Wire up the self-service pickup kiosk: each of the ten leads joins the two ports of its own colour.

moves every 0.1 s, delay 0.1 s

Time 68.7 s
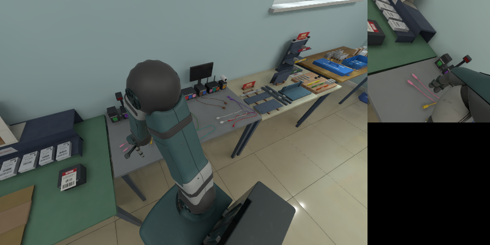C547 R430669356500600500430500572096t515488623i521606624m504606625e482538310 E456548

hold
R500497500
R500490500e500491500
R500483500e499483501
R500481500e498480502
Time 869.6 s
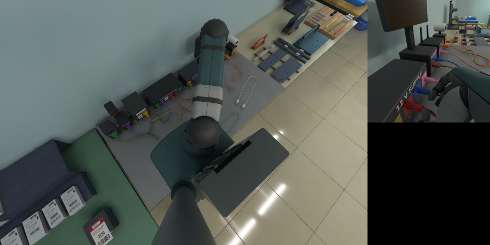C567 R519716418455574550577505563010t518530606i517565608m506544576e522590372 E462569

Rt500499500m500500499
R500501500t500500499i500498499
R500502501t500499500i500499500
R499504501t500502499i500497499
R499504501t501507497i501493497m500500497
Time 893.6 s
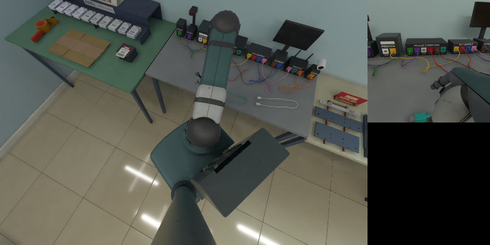C567 R531708420461578550580501560072t515488623i515606624m507544575e529581370 E462569

B473498529
R500501500 B481498519
R501501500 B488499511
hold
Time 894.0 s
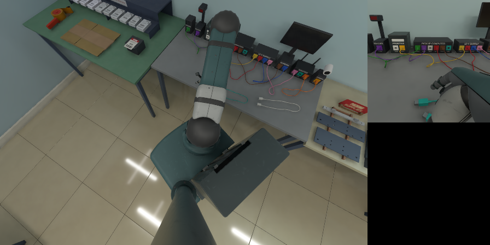C567 R531708420461578550580501560072t515488623i515606624m507544575e528581368 E462569

hold
hold
hold
hold
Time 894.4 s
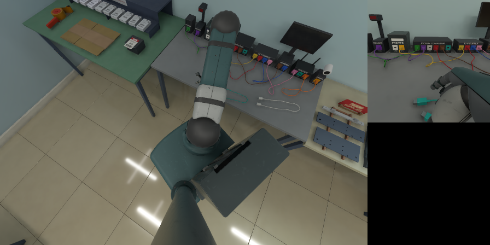C567 R532708419462578550580501560072t515488623i515606624m507544575e529581367 E462569

hold
hold
hold
hold
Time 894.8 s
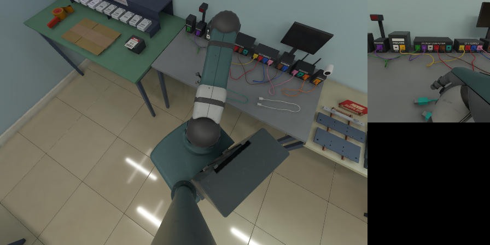C567 R532708419462578550580501560072t515488623i515606624m507544575e529581367 E462569

Rt500503501i500499501 B500500500
R503500499501501501500t500516502i500489502
R506500497502503501500
R510501496504504502500t500512500i500485501
R511501495505505502500t500508499i500488500
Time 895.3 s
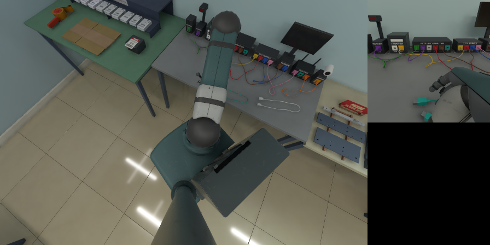C567 R533708419462577551581501559055t516500625i515597626m507544575e530581367 E462569

R513501494505506503500t500509499i500490499
R514501494505506503500t500513500i500490500
R510500496504504502500t500512500i500488500
R505500498502502501500t500510500i500488500
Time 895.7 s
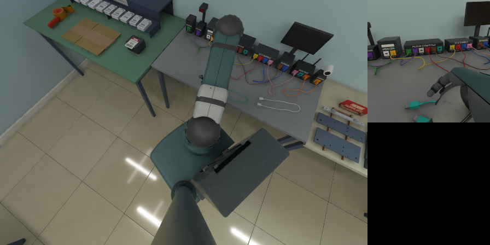C567 R538708417464572560585500552037t516512624i515582625m507544575e533585368 E462569

R506501498502503501500t500509500i500490500
R509501496504504502500i500495500
R512501495505505503500t500502500i500497500
R511501495505505503500t500499500
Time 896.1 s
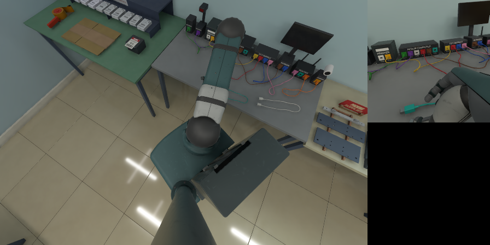C567 R540708416465569563587500549020t515523624i516570626m507544575e535587368 E462569

R507501497t500504499i500494499m500500499
R504501498502502501500t499500500i499500500
R504502498502502501500t500505499i500496499
R506504497502502501500t500500501i500502500
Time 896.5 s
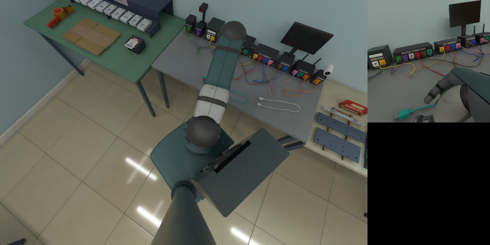C567 R544708415467564569590500544015t515525624i515566625m507544574e538589368 E462569

R506509498502502501500m500500501
R504513499t500499500
R502513499501501500500
R501511499
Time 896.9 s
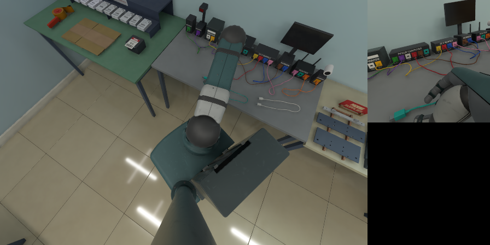C567 R546712414468562572591500541015t515526625i515567625m507544574e539594368 E462569

hold
hold
R500500500
hold
hold
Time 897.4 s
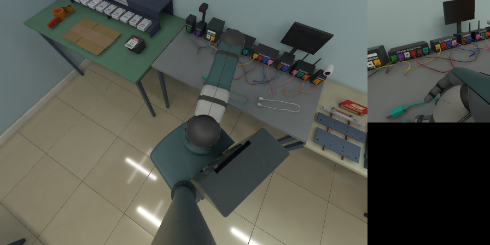C567 R546715414468562572591500541015t515526624i515568625m507544575e540597369 E462569

hold
R496502504500499500500
R491505507500498500500
R488507509500497500500
R487509509500497500500
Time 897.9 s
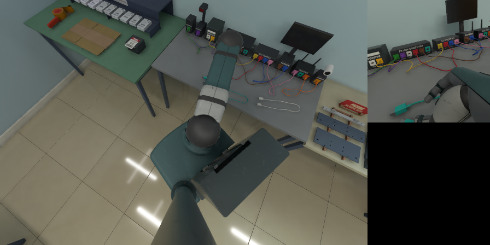C567 R544716416467562571590500543015t515526624i515568625m507544575e538598370 E462569

R488511509500497500500
R489512508500497500500
R493511505
R497511502
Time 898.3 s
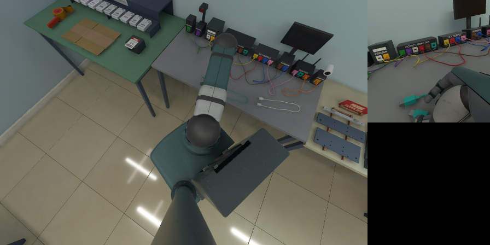C567 R539720419463562570588500547015t515526624i515568625m507544575e535602371 E462569

R499509501
R500508500
R500504500
hold
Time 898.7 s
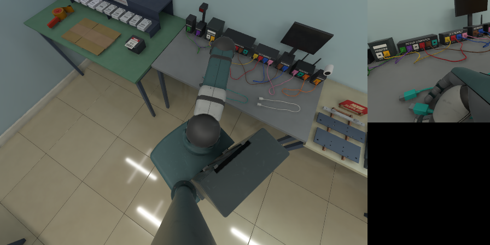C567 R538724420463561570588500547015t515526624i515568625m507544575e534606372 E462569

Rt499504500i500497500
hold
Rt499504500i500496500
Rt499504500i500496500
Ri500496500
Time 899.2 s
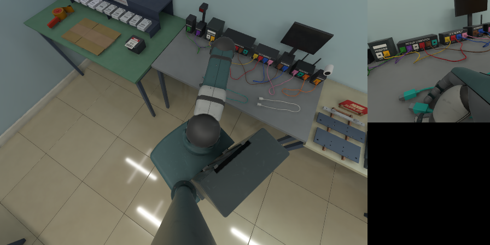C567 R538724420463561570588500547010t516529624i516565625m507544575e535606372 E462569

Rt499504500i500496500
Rt499504500i500496500
Rt499504500i500495500
Rt499500500i500497500
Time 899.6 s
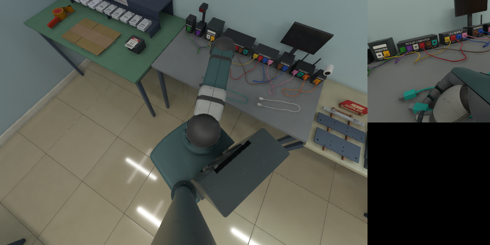C567 R538724420463561570588500547005t516533625i516561626m507544575e535606372 E462569

Rt499504498i500495498m500500499
Rt500510497i502491497m500500497
Rt500514496i502488496
Ri502489496m500500497
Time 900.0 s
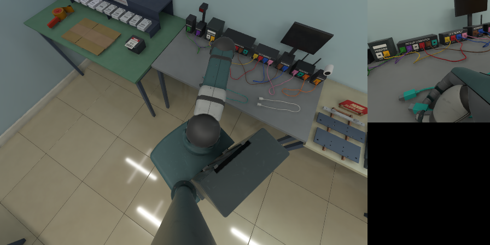C567 R539724420463561570588500547003t517533624i516559625m507544573e535606372 E462569

Rt499511497i501490497m500500497
Rt500512496i502488496m500500497
Rm500500497
Rm500500497
R500500500t500508497i501492497m500500497
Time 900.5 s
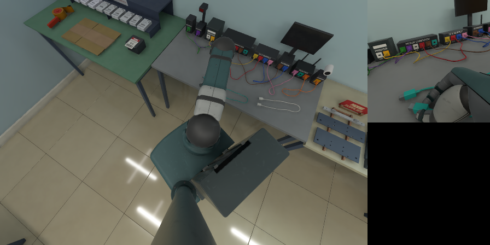C567 R538724420463561570588500547003t517534624i516559625m507544569e535606372 E462569

R500494500t499507498m500500497
R500487500m500500497
R500480500499500500500t500508498m500500497
R499478499m500501498
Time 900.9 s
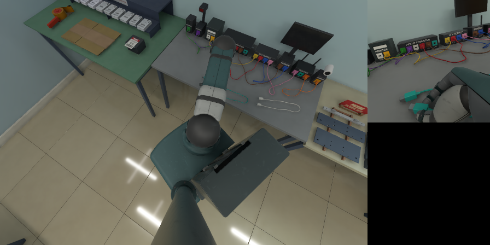C567 R538722419463561570588500547003t516534624i516559625m507544565e534604372 E462569

R497477497498499501500
R495480495497499501500
R496487496
R498494498498500500500
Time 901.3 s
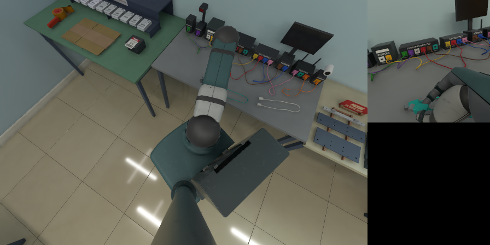C567 R538714418463563568588501547004t516534624i516559625m507545563e534593370 E462569

R496493497497499501500
R494487494495499502500
R492483491494499502500t502509498
R492483491494499502500
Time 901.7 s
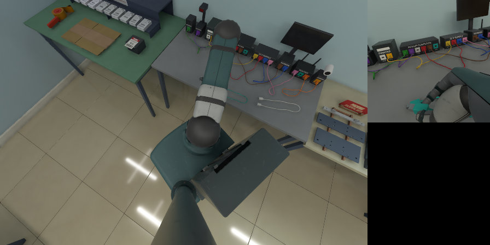C567 R536709416461566564588505548004t516534624i516559625m507545563e533587369 E462569

R494489494496499501500
R497494497
R495491495496499501500
R492484491494499502500
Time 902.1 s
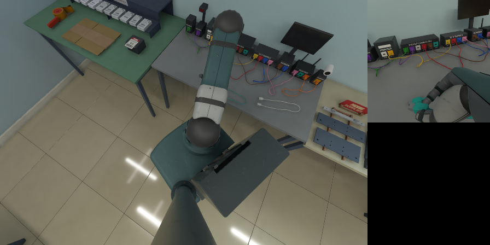C567 R534705414459569560587509548004t516534624i516559625m507545563e531580367 E462569

R491480489493498502500t501509497i501491497
R491482490493498501500i501492498
R493485493494498501500
R494489495496499501500t501508498
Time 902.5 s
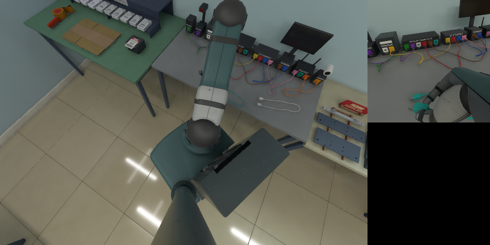C567 R531698410457572554586515549003t516534624i516559625m507545563e529569362 E462569

R496493497498500501500
hold
R500500500499500500500
R500500500
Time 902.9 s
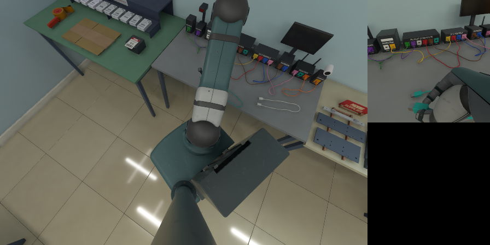C567 R529695408456574550585518549003t517534624i516560626m507545563e527564359 E462569

hold
B501500499
B505500492
B515500478
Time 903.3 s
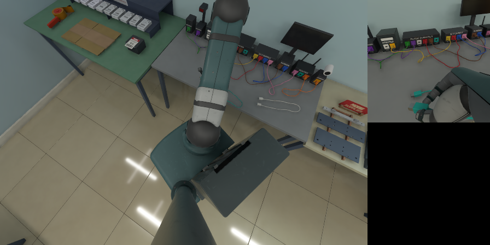C567 R529694408455575549585519549003t517534624i516560626m507545563e527564359 E462569

R500501501 B526499460
B536498446
R500501502 B542498436
R501500500 B546497431
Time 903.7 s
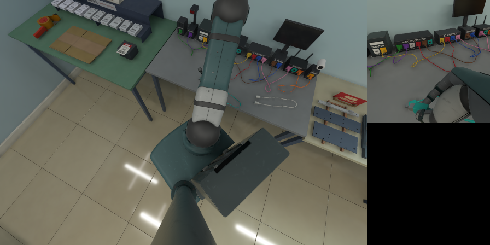C567 R529695408456575549585519549003t517534624i516560626m507545563e527564359 E462569

B548497427
B547497428
B543497435
B536498445
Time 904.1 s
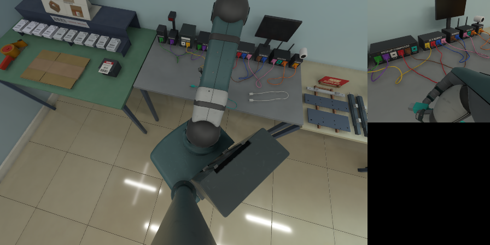C567 R529695408456575549585519549003t517534624i516560626m507545563e527564359 E462569

B527499459
B517499475
R500499499
R500499499
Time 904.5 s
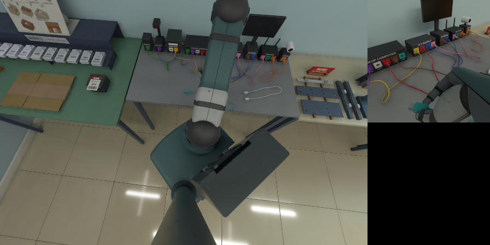C567 R529695407456575549585519549003t517534624i516560626m507545563e528564358 E462569

hold
hold
hold
B501500499
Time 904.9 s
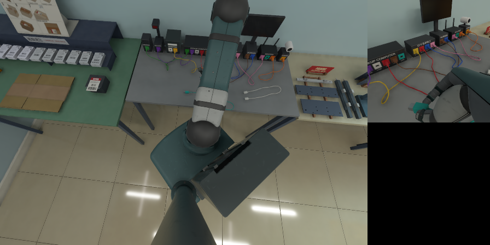C567 R529695408455575549585519549003t517534624i516560626m507545563e527564359 E462569

B506500495
B515500488
B526500479
B536499473
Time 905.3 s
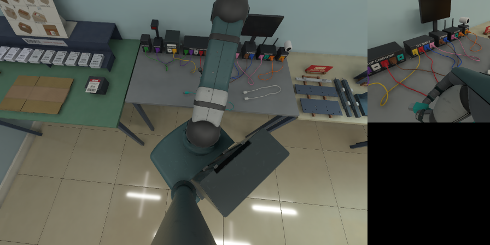C567 R529694408455574550585519549003t517534624i516560626m507545563e527564360 E462569

B545499466
R501500500 B553498459
B559498453
B564497448
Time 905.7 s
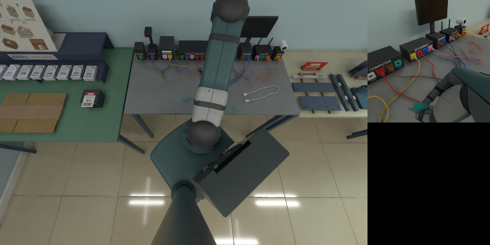C567 R529694408455575550585519549003t517534624i516560626m507545563e527564359 E462569

B569497444
B571496441
B573496440
B572496441
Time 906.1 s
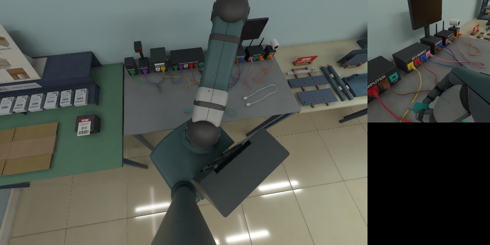C567 R529694408456575550585519549003t517534624i516560626m507545563e527564359 E462569

R501500500 B571496443
B568497445
B564497449
B557497453
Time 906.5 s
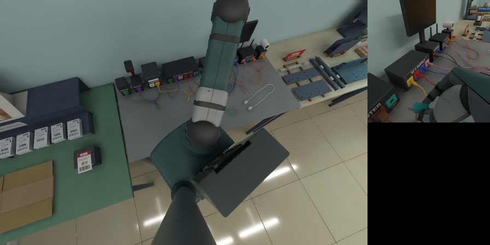C567 R529695408456575549585519549003t517534624i516560626m507545563e527564359 E462569

B550498458
B542498467
B533499474
B523499481
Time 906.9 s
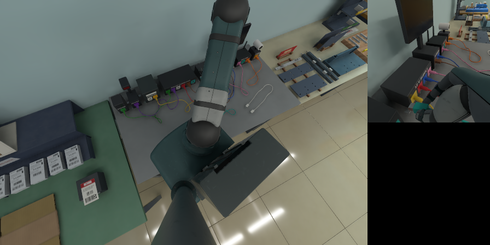C567 R529695407456575549585519549003t517534624i516560626m507545563e527564358 E462569

R500499499 B513499490
R500499499
hold
hold
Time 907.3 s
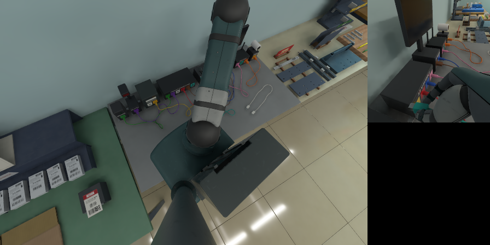C567 R529695408456575549585519549003t517534624i516560626m507545563e527564359 E462569

hold
hold
hold
hold
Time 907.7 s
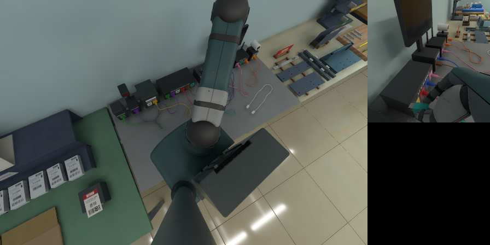C567 R529695408455575549585519549003t517534624i516560626m507545563e527564359 E462569

hold
hold
R499503497502500500500 B500500500
R497507494503500499500
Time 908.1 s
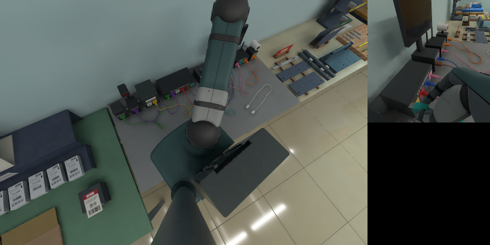C567 R529695408456575550585518549003t517534624i516560626m507545563e527564359 E462569

R496510491505500499500
R495512490506500499500
R494515488507500499500
R493516487507499499500
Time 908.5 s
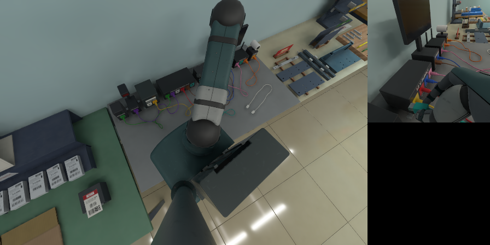C567 R528698405456572554585515550003t517534624i516560626m507545563e528570363 E462569

R495511491505499499500
R498505495503500500500
R498505494503500500500
R496510491505500499500
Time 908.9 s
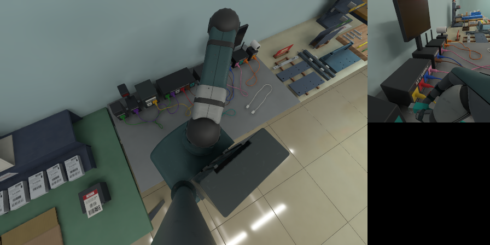C567 R526703401457568559585510551003t517534624i516560626m507545563e528579367 E462569

R494514489506499499500
R494513490507499499500
R496508493
R498504497502500500500
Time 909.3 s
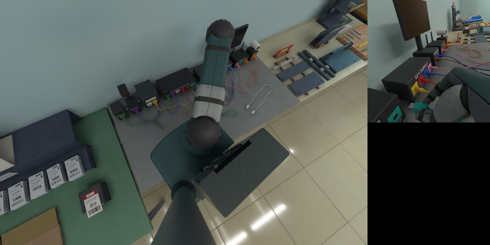C567 R524707397457564564585504553003t517534624i516560626m507545563e528589370 E462569

R497506499502500500500
R495511500503499500500
R492514506503498500500
R491514512502497500500
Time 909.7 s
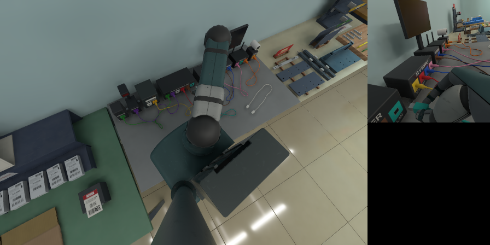C567 R522710397457562566584503553003t517534624i516560626m507545563e527595372 E462569

R491512515501497500500
R492510513500497500500
R496506508
R499502503
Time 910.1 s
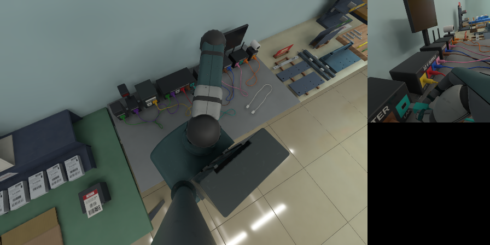C567 R518715402454561565582502557003t517534624i516560626m507545563e524600373 E462569

hold
hold
R500500501t501512496i502487495
R500500502500499499500t501514495i502485494
R499501503501499499500t501515495i502484494
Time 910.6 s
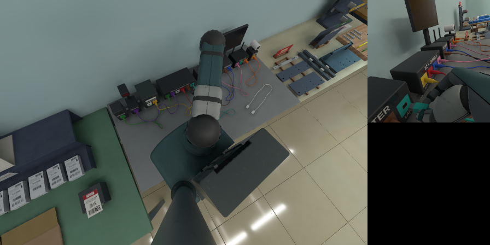C567 R518716403454561565582502557003t517534624i516559625m507545563e523601374 E462569

R499501503
R499501503
R499500503500499499500
R499500503501499499500
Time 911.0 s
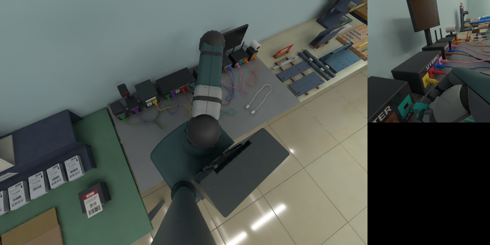C567 R518716404454561565582500558003t517535624i516559625m507545563e523601374 E462569

R499500503
R499501503
R499500503
R498500503500499500500
